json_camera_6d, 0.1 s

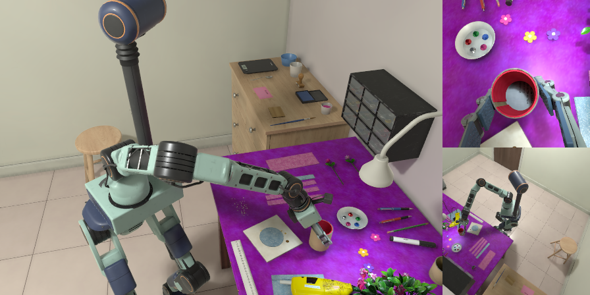R 332 279 1176, 52 61 60, 19 60 -78, 67. Camera 1776, -3 -79 -61
{"arm": {"position": [0.332, 0.279, 1.176], "rotation": [0.835, -0.515, -0.193, 0.189, 0.599, -0.778], "gripper": 0.067}}

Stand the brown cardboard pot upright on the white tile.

{"arm": {"position": [0.298, 0.257, 1.168], "rotation": [0.829, -0.534, -0.169, 0.225, 0.593, -0.773], "gripper": 0.066}}
